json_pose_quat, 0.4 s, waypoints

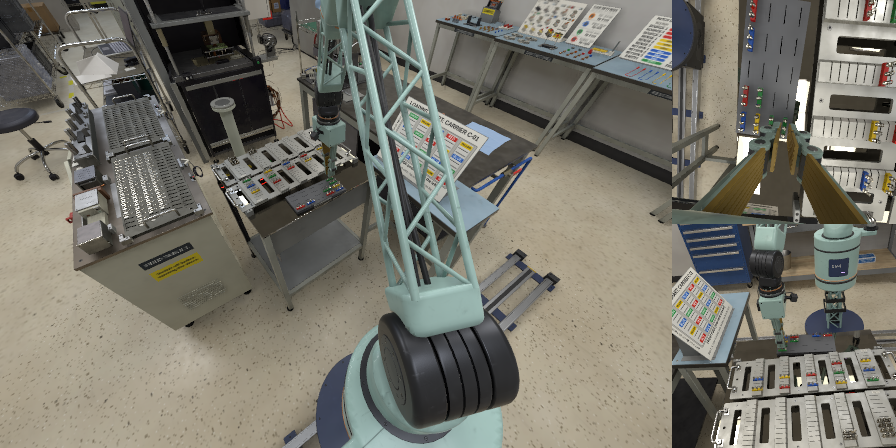R 814 -321 69, 0 0 -100, 100 0 0, 13. Camera 43 167 795, 53 -36 -77, -56 -83 0
{"arm": {"position": [0.814, -0.321, 0.069], "rotation": [0.001, -0.706, -0.708, 0.000], "gripper": 0.013}}

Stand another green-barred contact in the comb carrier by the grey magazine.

{"arm": {"position": [0.813, -0.322, 0.051], "rotation": [0.000, -0.705, -0.709, 0.001]}}
